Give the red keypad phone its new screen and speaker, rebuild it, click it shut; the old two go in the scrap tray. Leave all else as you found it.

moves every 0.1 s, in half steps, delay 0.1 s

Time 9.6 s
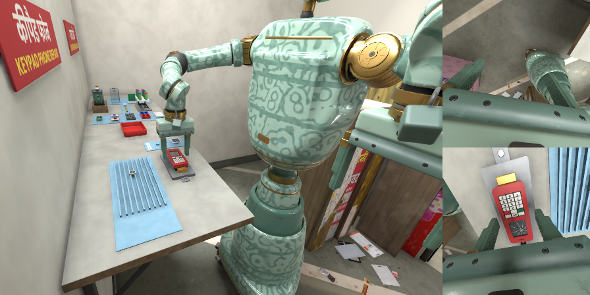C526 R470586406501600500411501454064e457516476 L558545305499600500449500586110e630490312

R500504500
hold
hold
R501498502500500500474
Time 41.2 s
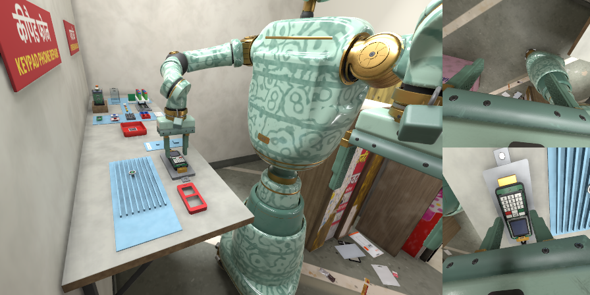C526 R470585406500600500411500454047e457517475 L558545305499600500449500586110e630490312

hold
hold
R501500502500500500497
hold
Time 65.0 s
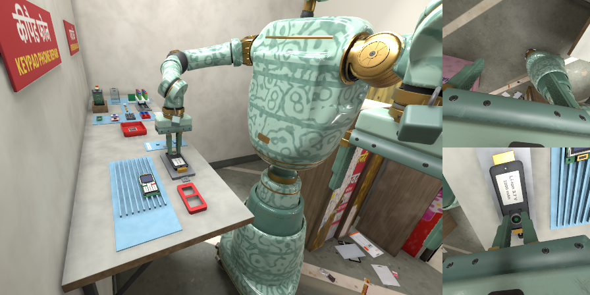C526 R467585412501600500413500451018e457516482 L558545305499600500449500586110e630490312

R500506500
R502512499
R502510499501500502500
R500506500
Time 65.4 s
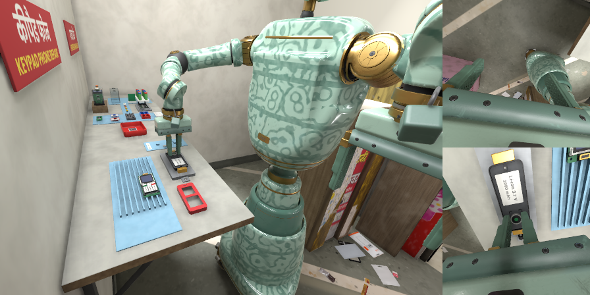C526 R467586412501600500413501451018e457516482 L558545305499600500449500586110e630490312

R500504500
R500504500
hold
hold
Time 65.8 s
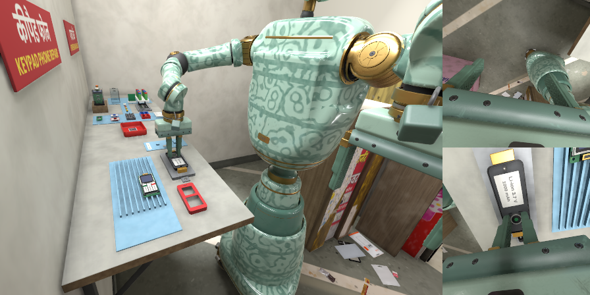C526 R467588412500600501413501451018e457517481 L558545305499600500449500586110e630490312

R500500500500500500505
hold
hold
hold
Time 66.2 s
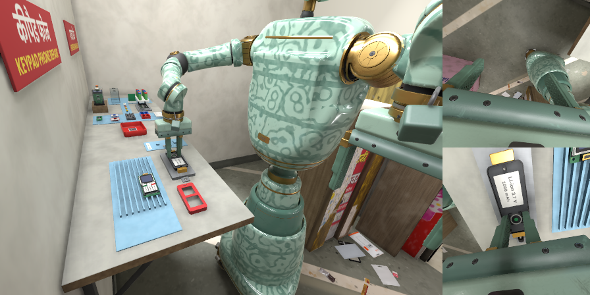C526 R467588412500600501413501451023e457517481 L558545305499600500449500586110e630490312

R501496502
R501486502
R499476503
R490476522
R480482549500502500514
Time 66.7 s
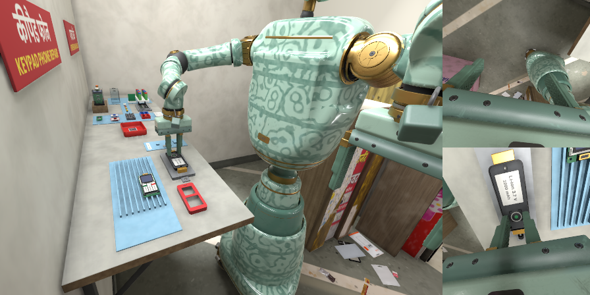C526 R467585412500600500413500451023e457515482 L558545305499600500449500586110e630490312

R469488574
R462496589500504500500
R461508592
R463520584500504500500
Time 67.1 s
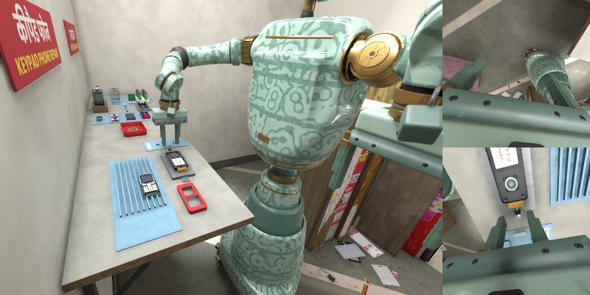C526 R460582427500600500412500452037e457512497 L558545305499600500449500586110e630490312

R475528556
R488532528
R496520509502500499500
hold
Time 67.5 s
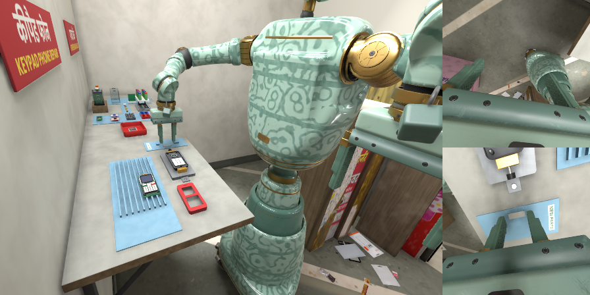C526 R454588440500600500411500454037e460513509 L558545305499600500449500586110e630490312

hold
hold
hold
R502512499
R500522500
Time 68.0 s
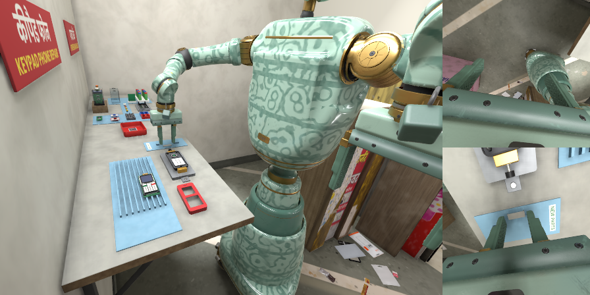C526 R454589440501600500411501454037e460513509 L558545305499600500449500586110e630490312

R500516500
R500504500
hold
R501498502500500500497
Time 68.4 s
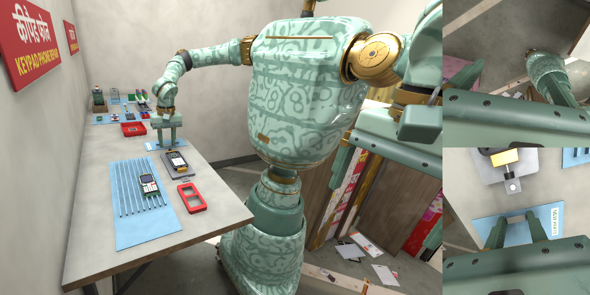C526 R454592440501600500411501454037e460515508 L558545305500600500449500586110e630490312

hold
R500500500500500500497
hold
R500498500500500500497
